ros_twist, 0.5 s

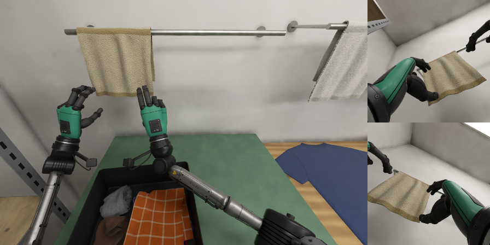R 577 50 1222, 97 18 17, -18 3 98, 69, tips 15 5 124, 24 89 125, 6 89 125, -10 41 66, -21 39 60. L 596 217 1224, 90 -40 18, 19 -2 -98, 70, tips 15 -4 124, 24 -89 125, 7 -89 125, -10 -40 66, -21 -39 60. Base. Head -9 31. Camera 98 -13 1435, 83 -13 -54, -15 -99 0

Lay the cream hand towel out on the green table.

right_twist: {linear: {x: 0.000, y: 0.000, z: 0.000}, angular: {x: 0.00, y: 0.00, z: 0.00}}
right_gripper: {position: 0.069}
right_thumb: {thumb_x: 0.000, thumb_y: 0.000, thumb_z: 0.000}
right_index: {index_x: 0.000, index_y: 0.000, index_z: 0.000}
right_middle: {middle_x: 0.000, middle_y: 0.000, middle_z: 0.000}
right_ring: {ring_x: 0.000, ring_y: 0.000, ring_z: 0.000}
right_little: {little_x: 0.000, little_y: 0.000, little_z: 0.000}
left_twist: {linear: {x: 0.000, y: 0.000, z: 0.000}, angular: {x: 0.00, y: 0.00, z: 0.00}}
left_gripper: {position: 0.069}
left_thumb: {thumb_x: 0.000, thumb_y: 0.000, thumb_z: 0.000}
left_index: {index_x: 0.000, index_y: 0.000, index_z: 0.000}
left_middle: {middle_x: 0.000, middle_y: 0.000, middle_z: 0.000}
left_ring: {ring_x: 0.000, ring_y: 0.000, ring_z: 0.000}
left_little: {little_x: 0.000, little_y: 0.000, little_z: 0.000}
cmd_vel: {linear: {x: 0.001, y: 0.000}, angular: {z: 0.000}}
head: {pan: 0.00, tilt: 0.00}
